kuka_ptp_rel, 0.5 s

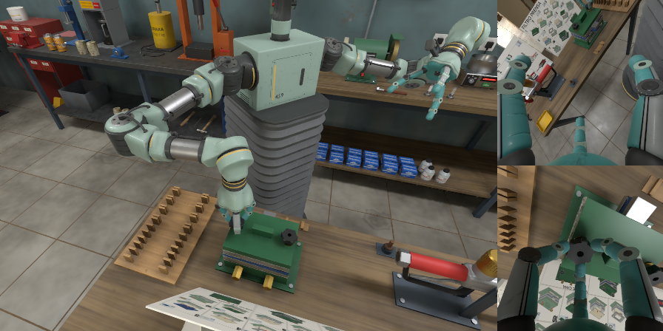R joints 73 72 -75 120 121 -111 48, 391 -372 155, 0 0 -100, 82 58 0, 36, tips 0 -26 148, 24 13 148, -22 13 147. L joints 63 57 -23 110 -97 108 -148, 434 218 403, 14 -78 -61, -98 -18 0, 142, tips 0 82 147, 71 -41 147, -71 -41 147. Torso joints 396. Base. Camera 791 -562 747, -65 37 -66, 50 87 0

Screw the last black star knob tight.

R: PTP_REL {A1 2.95, A2 0.04, A3 -3.62, A4 -0.12, A5 0.03, A6 1.14, A7 32.27}
R: GRIP(18.6)
R: SET_thumb({thumb_x 0.0, thumb_y 19.7, thumb_z -10.8})
R: SET_index({index_x -25.4, index_y -11.9, index_z -16.6})
R: SET_middle({middle_x 20.7, middle_y -16.1, middle_z -13.5})
L: PTP_REL {A1 -0.06, A2 0.06, A3 0.04, A4 -0.06, A5 0.05, A6 0.00, A7 -0.11}
